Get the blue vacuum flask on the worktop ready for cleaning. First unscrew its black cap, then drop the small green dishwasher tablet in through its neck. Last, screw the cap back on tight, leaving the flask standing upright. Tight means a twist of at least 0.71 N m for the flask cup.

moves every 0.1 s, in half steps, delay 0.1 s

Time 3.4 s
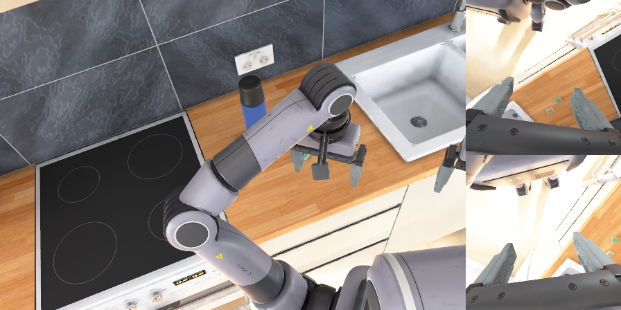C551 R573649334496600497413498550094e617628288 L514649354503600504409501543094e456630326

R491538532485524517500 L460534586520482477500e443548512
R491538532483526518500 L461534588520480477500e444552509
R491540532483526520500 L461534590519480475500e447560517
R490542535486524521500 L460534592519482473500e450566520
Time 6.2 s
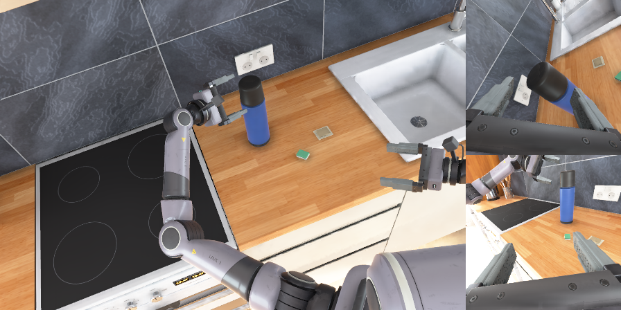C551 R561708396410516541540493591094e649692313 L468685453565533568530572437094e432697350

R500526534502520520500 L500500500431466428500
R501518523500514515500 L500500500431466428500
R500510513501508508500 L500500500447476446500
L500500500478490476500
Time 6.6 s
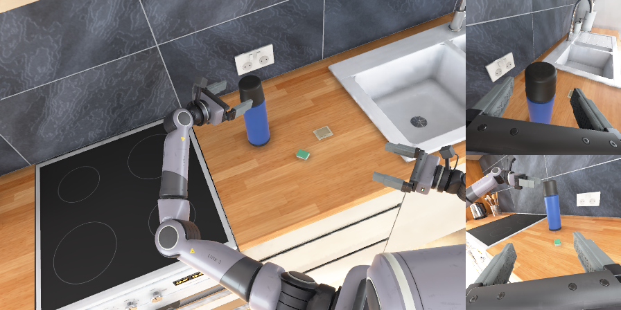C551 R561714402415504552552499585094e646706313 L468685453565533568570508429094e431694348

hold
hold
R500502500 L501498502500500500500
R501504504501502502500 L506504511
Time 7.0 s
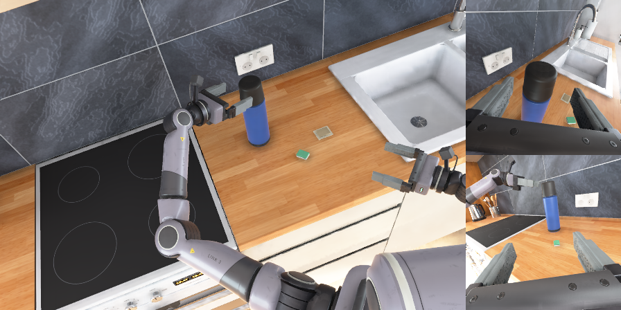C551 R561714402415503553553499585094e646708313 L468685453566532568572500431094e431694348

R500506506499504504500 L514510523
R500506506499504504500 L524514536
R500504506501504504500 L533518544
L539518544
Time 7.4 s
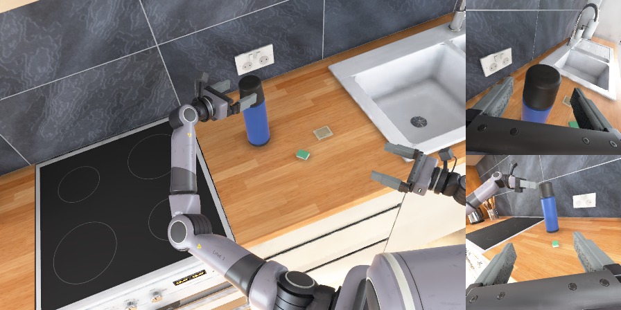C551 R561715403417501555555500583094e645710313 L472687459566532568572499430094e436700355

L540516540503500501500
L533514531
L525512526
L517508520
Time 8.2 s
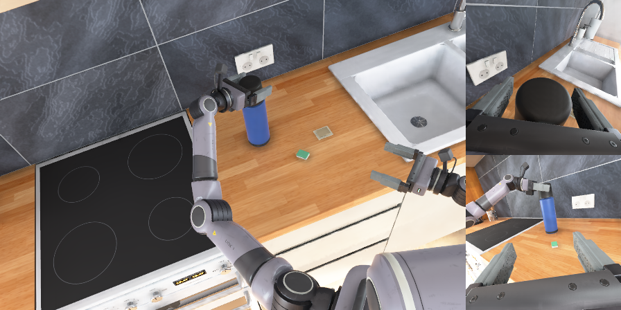C551 R561715404417500556556500583094e645711313 L482693469566532568572500430094e448704366

hold
L500500500500500500460
L500500500500500500460
L500500500500500500460
hold
L500500500500500500460
L500500500500500500490
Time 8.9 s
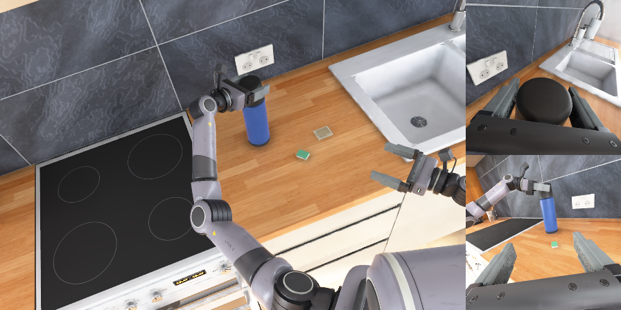C551 R561715404417500556556500583094e645711313 L482692469566532568572500430076e448704366

L500498500500500500490
L500488500500500500490
L500478500
L499478498
L499488498
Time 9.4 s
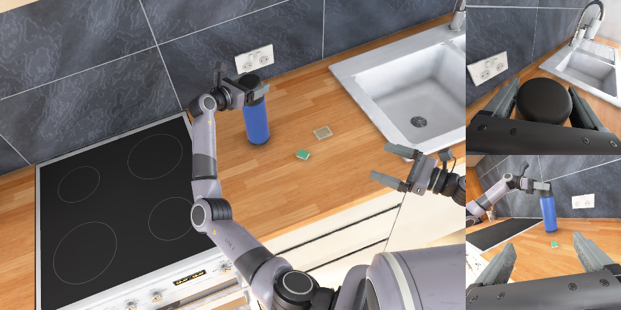C551 R561715404417500556556500583094e645711313 L482691469566533568572500430076e449703367

hold
hold
hold
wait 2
L508498485500504500500
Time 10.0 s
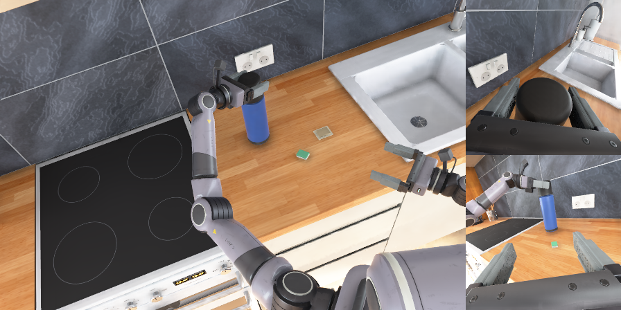C551 R561715404417500556556500583094e645711313 L482689469566532568572500430076e449703367

L517500467500512500500
L526498450500520500500
L534498437500526500500
L541500424500530500500
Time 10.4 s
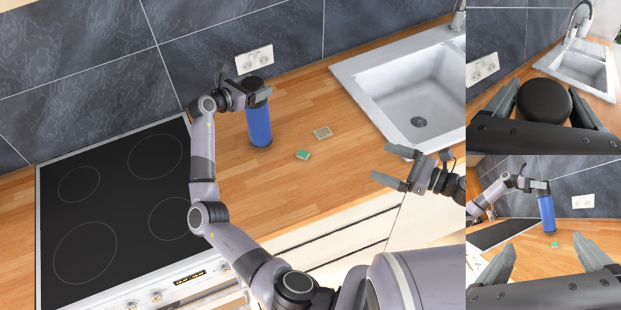C551 R561715404417500556556500583094e645711313 L486690463571532562566500425076e446704364

L541500418500532500500
L542500415498532501500
L543500417498532501500
L543500417501534502500
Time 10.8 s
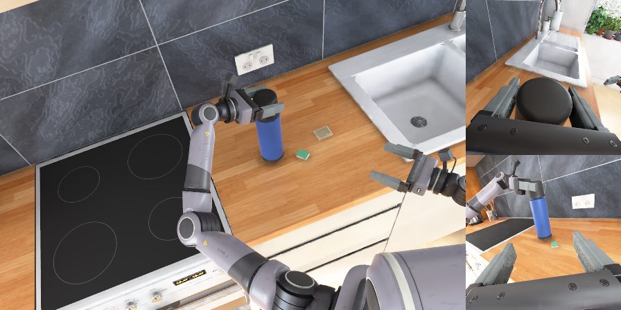C551 R561715404417500556556500583094e645711313 L495690446584532544547499412076e440705358

L542498415501534502500
L545498418500532500500e492506488
L552498427500528500500
L563498442500524500500
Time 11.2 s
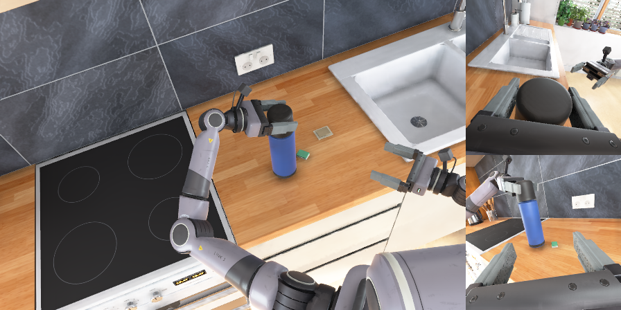C551 R561715404417500556556500583094e645711313 L505689428592533523524500403076e437705354

L573498458500516500500
L580496475502510499500
L583496484501506497500
L584496486499504498500
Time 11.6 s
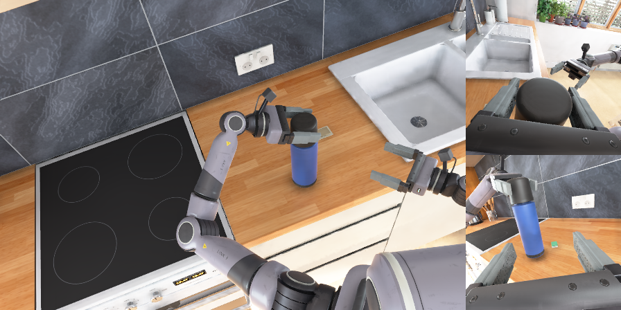C551 R561715404417500556556500583094e645711313 L521690419594533511511500401076e441708358

L582496488500504500500
L577496490500504500500
L568498491500504500500
L560498489
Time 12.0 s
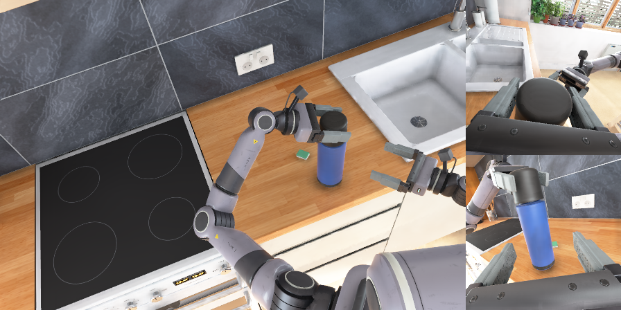C551 R561715404417500556556500583094e645711313 L539689416594533507508500400076e450711365

L552498492500502500500
L540502494
L526506496499502498500
L512510498
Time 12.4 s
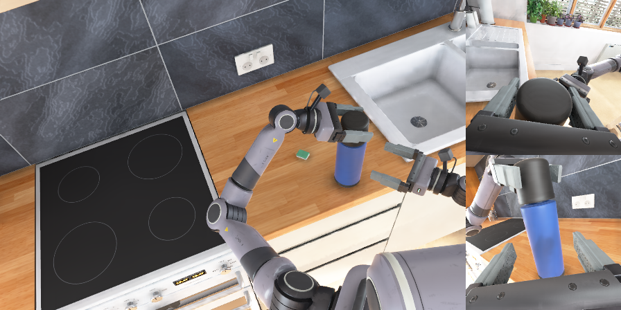C551 R561715404417500556556500583094e645711313 L551690415594533505506500400076e457713370

L504514499500500500500
hold
hold
hold
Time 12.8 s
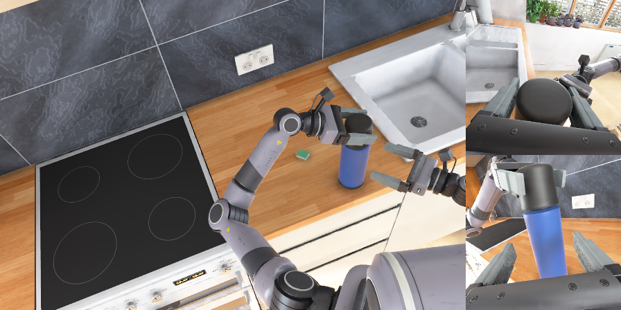C551 R561715404417500556556500583094e645711313 L553692415594532505506500400076e458714370

L498500501500500500518
hold
hold
hold
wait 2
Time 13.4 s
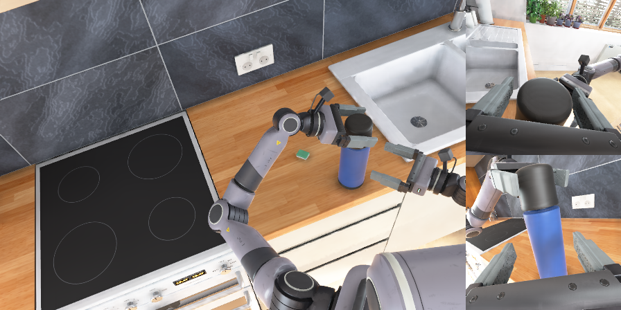C551 R561715404417500556556500583094e645711313 L552692415595532505506500400094e457714370

R499500503 L500502500501500502500
R485500513 L499504498500504513500
R468500525 L497506499499510523500
R449500537 L496508499499512530500
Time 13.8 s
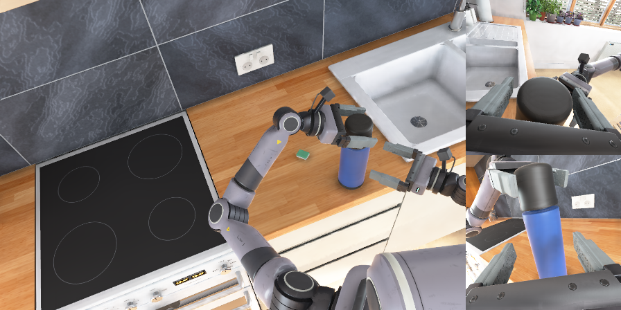C551 R560715405417500556556500583094e643711314 L552693414593536504504500400094e458713370

R439500545 L494510500500512534500
R439498540 L494508500503512535500
R450500533 L496508499505514534500
R464500524 L495508497504514532500
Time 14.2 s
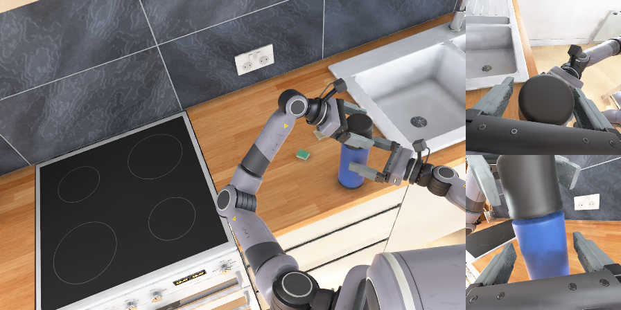C551 R547715414417500555555500583094e628711321 L551694414582557496495500400094e465705376

R476500516 L495506497504512532500
R488500508 L496506499505512534500
R497500503 L494506500506512534500
L494506500506512534500
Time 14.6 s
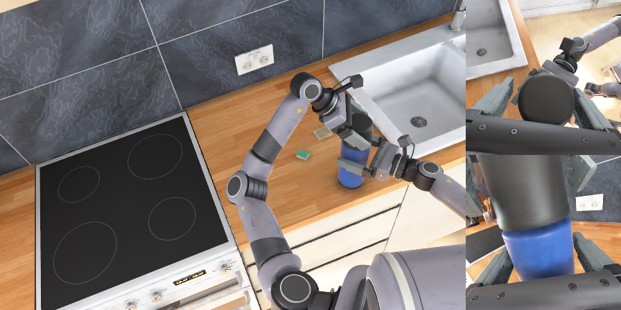C551 R541715418417500555555500583094e619710323 L550696414564576489484500401094e473698380

L492504501508512533500
L494504500508514533500e527452504
L494504500508514533500
L492504502510512532500e525456500
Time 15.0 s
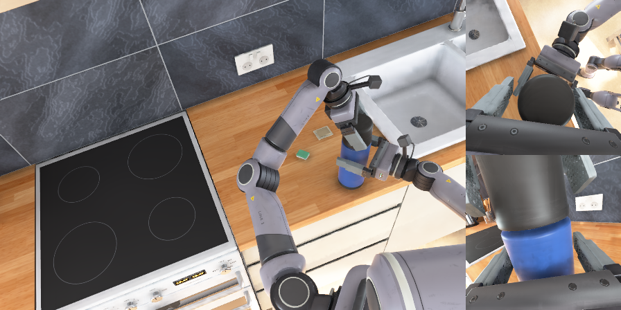C551 R542715418417500556556500583094e619710323 L548697414542590488474500403094e481689382

R500500500e503492501 L492504502512512532500e520454498
L490502503512514532500e522454495
L490500503512514530500e522460495
L492500502513512527500e520466496
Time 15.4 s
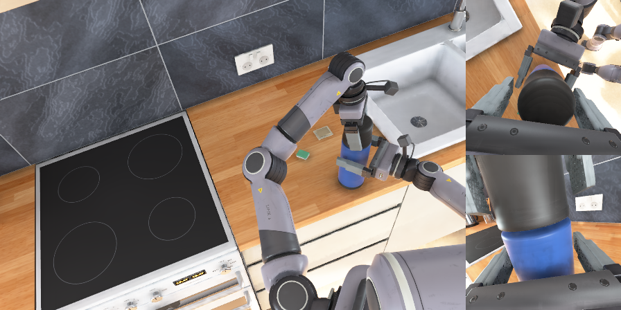C551 R542715418417500556556500583094e620709323 L546697414514599494463500407094e487677381

L494502502512516524500e515466493
L496502501507548515500e503460489
L498500501502584506500e493454485
L498500501501600502500e488456483
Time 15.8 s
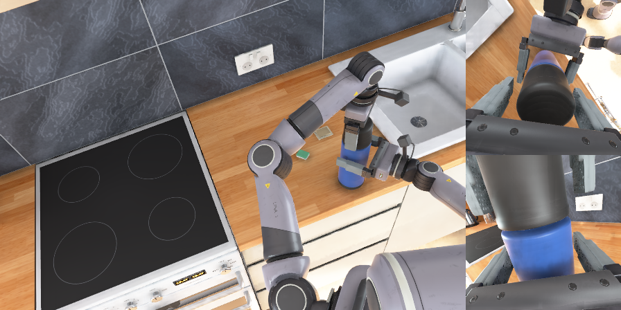C551 R542715418417500556556500583094e619709323 L545698414500600500445500416094e489671380

L498502501500602500500
L500500500500602500500
L500500500501602502500e500502500
L500500500501602502500
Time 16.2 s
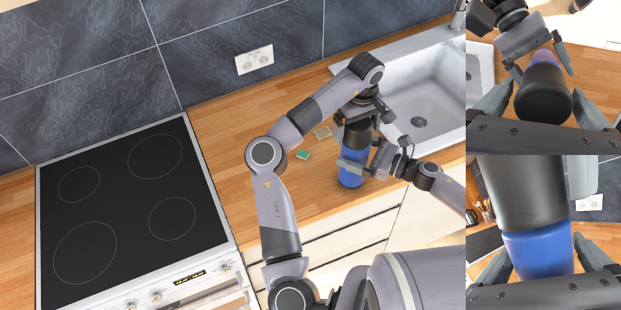C551 R542715418417500556556500583094e619709323 L545698415500600500402500479094e487666378

L502500499501602502500
L500500500501602502500
L500500500501594502500
L500500500500558500500
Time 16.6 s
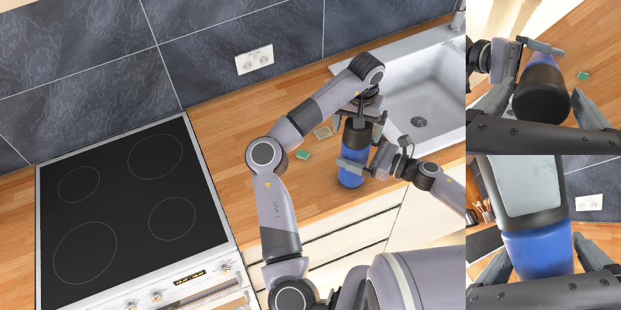C551 R542715418417500556556500583094e620709323 L545698415500600500416500554094e488667378

L500500500500520500500
hold
hold
R500500500500500500460 L501500496500500500460
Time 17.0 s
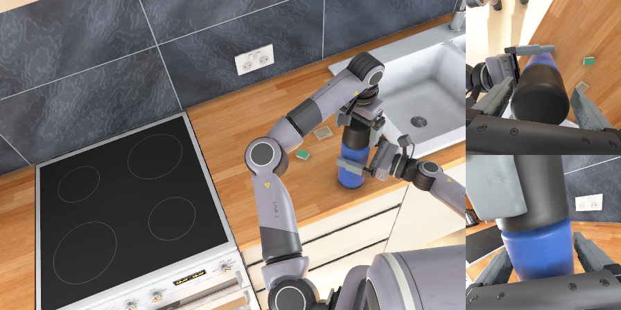C551 R542715418417500556556500583094e620709323 L545698415500600500433500574094e488668379

R500500500500500500460 L501500491500500500460
R500500500500500500460 L502500493500500500460
hold
R500500500500500500460 L500500500
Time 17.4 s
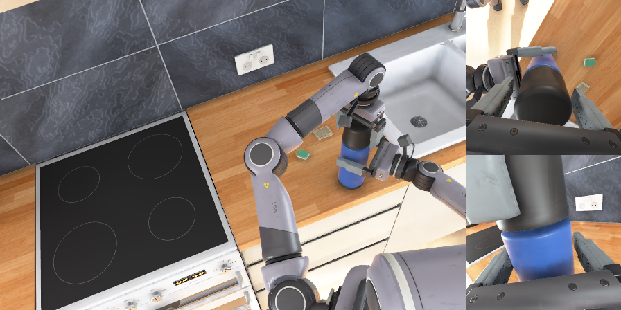C551 R542715418417500556556500583076e620709323 L545698413500600500433500574085e487668379

R500500500500500500490 L500500500498500501460
R500500500500500500490 L500500500500498500490
R500500500500500500490 L500500500500492500490
R501500502500504500500 L500500500500454500490
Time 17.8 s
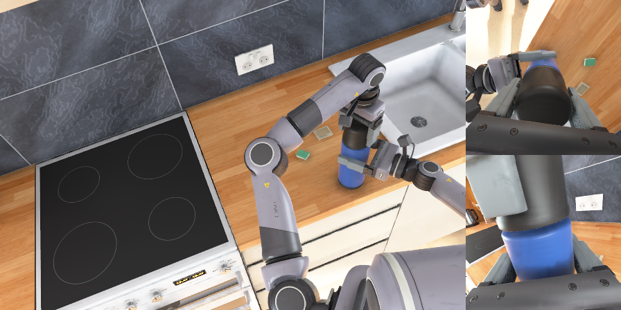C551 R542715418417500555555500583076e620709323 L545698413500600500433500574074e487668379

R501500504500512500500 L501500502499410498500e498480492
R502500508500520500500 L499500503499384498500e497472490
R504500505500520500500 L499500503499380498500
R505500503500516500500 L501500502499386498500
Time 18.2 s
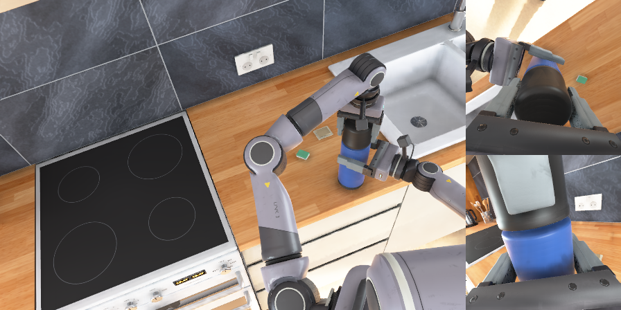C551 R541715418419500558558500581076e620709323 L545697413499600500404500529074e487664377

R505500503500512500500 L501500502501390497500
R505500503500512500500 L501500502501392497500e493488492
R505500503500512500500 L501500502501390497500
R505500503501510502500 L501500502503390497500
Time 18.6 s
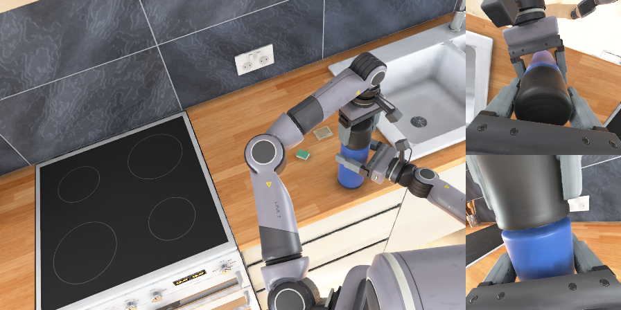C551 R542715418425500566566500575076e622711322 L545697413499600499415499447074e488662376

R506500505501510502500 L501500502503390497500
R506500505501512502500 L499500503503390497500
R506500505499514503500 L499500503503392497500e491486492
R506500505499512503500 L499502503504390499500
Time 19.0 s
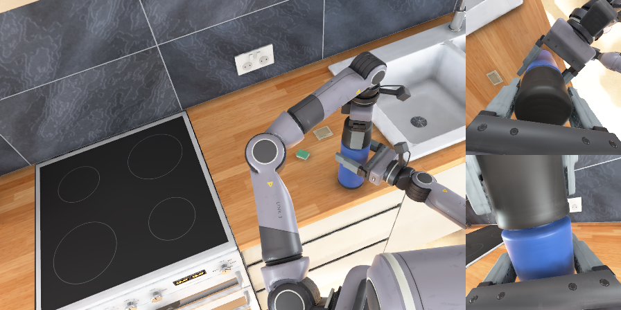C551 R542715419430500572572499570076e623713321 L545697413499600499483498402074e488660376

R506500505499512503500 L499502503504390499500
R506500505499512503500 L499502503504392499500
R506500505499512503500 L497502503504392501500
R504500505499512503500 L497502503504390501500e499482490
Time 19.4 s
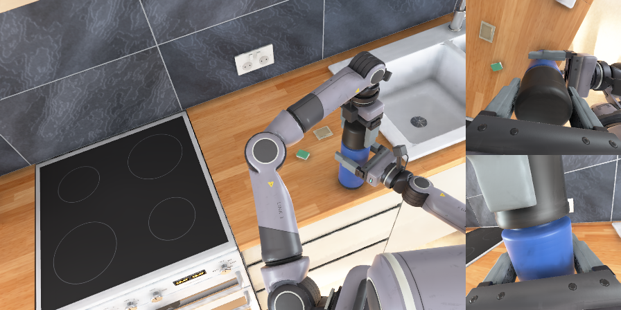C551 R543715419437500577577499563076e623714321 L545697413501600498561498421074e487658375

R504500507499512503500 L496502501503390503500
R504500505499512503500 L496502501503390503500
R504498505499512503500 L496502501503390501500
R504500505499512503500 L496502499501392502500
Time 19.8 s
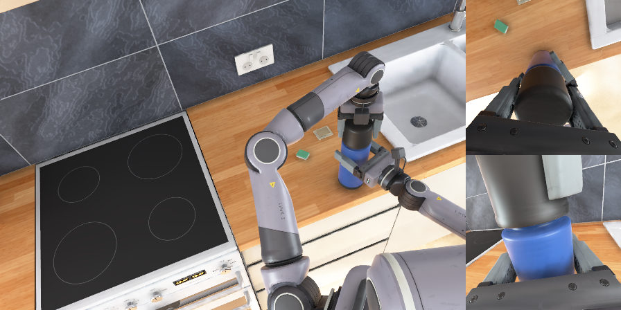C551 R543715419443500582582499557076e622717320 L545697413501600499600499493074e487655373

R504498505499512503500 L496502499501392502500
R504498505499512503500 L497502499501390502500
R503498503499512503500 L497502499501390502500
R503498503499512503500 L497502499501390502500
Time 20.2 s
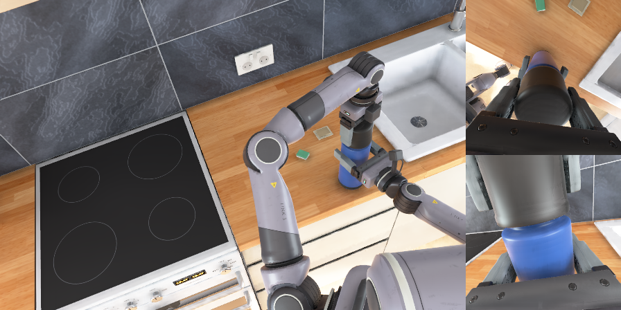C551 R544715420450500587587499550076e621718320 L545696414501600500572499569074e488653371

R503498503499512503500 L496502499500392500500
R503498503499512503500 L496502499500392500500
R503498503499510503500 L497502499501398502500
R503498501499506503500 L498494501501436502500
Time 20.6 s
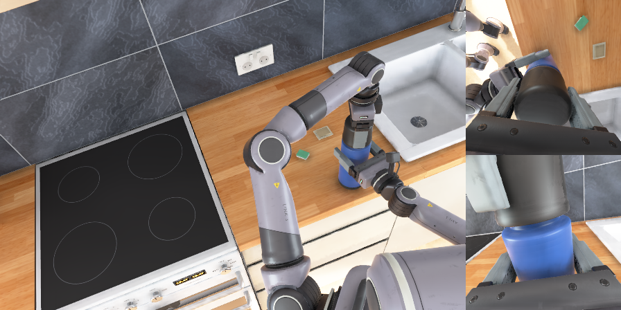C551 R544715420458500591591499542076e619720320 L545696413501600500498500600074e488650370

L498488501
L497488499
L497494499500500500500
hold
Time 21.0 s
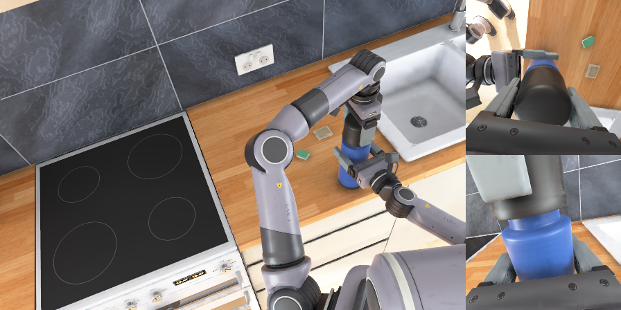C551 R545715421461500592592500539076e618720320 L545695414500600500470500595074e489648369

hold
L499476498501504502500
R502498499 L497452499501506502500
L490430501500510500500
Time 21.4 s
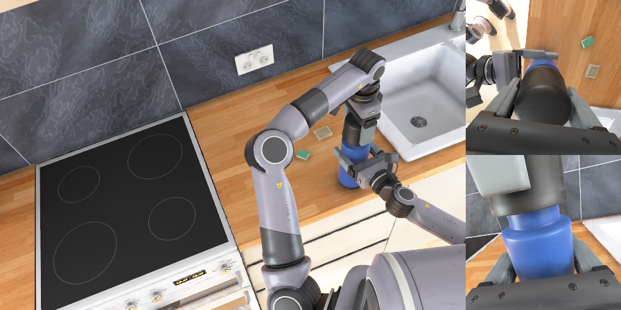C551 R545715421461500592592500539076e618720320 L545691413500600500471500596074e491647368

L475424502500516500500
L437454499501524502500
L409494497501532502500e420496488
L396516497500536500500
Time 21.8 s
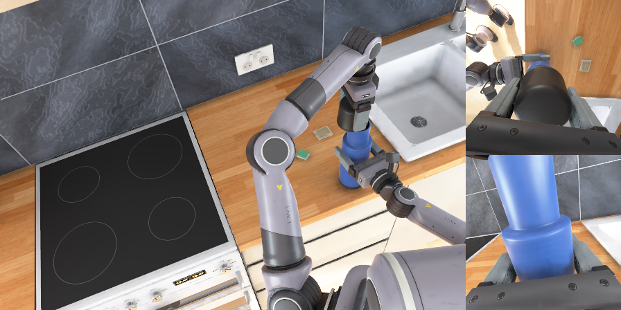C551 R545715421461500592592500539076e618720320 L538679413500600500483500598074e488645366

L403524497498536501500
L424546497499536503500
L447570498501536502500
L463588497500536500500
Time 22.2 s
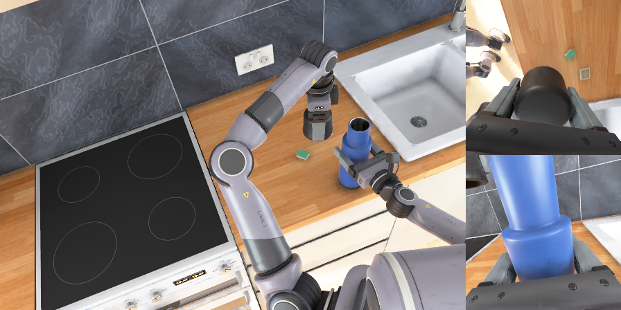C551 R545715420461500592592500539076e618720320 L518686413500600500510500599074e468649364

L472600496498536501500
L477602499498536501500e459558509
L479602498500536500500
L479602498500536500500e466560505
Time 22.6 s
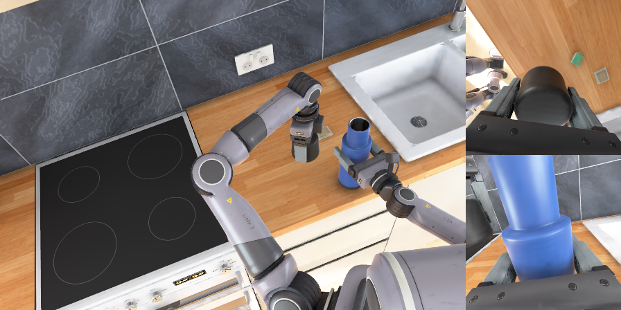C551 R545715420461500592592500539076e618720320 L510707413500600500537500593074e457661365

L479600498500536500500e470560503
L479598498500534500500e475548500
L482594497499530498500
L491582499501522497500e488538502
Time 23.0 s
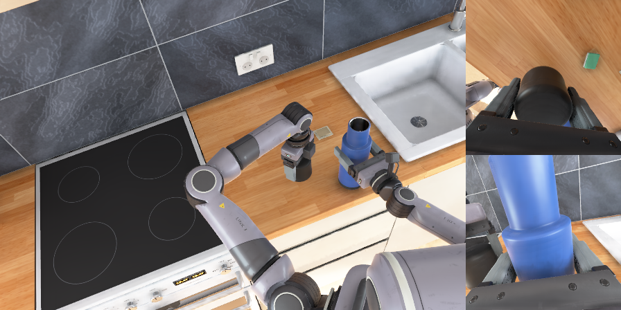C551 R545715421461500592592500539076e618720320 L505730413499600500561501579074e451673366

L496566499502514499500e492534502
L499548498500508500500
L500532500500504500500
L500514500
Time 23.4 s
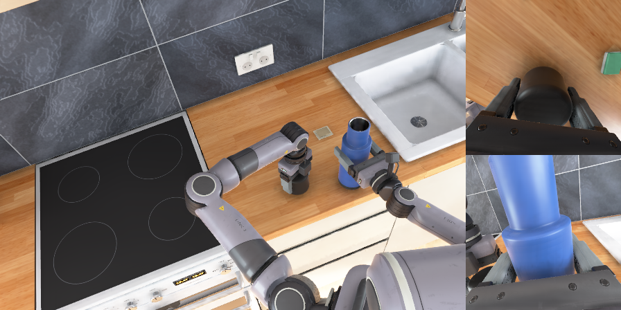C551 R545715421461500592592500539076e618720320 L504746412500600500570500571074e449680367

hold
hold
L500502500500500500520
hold
hold
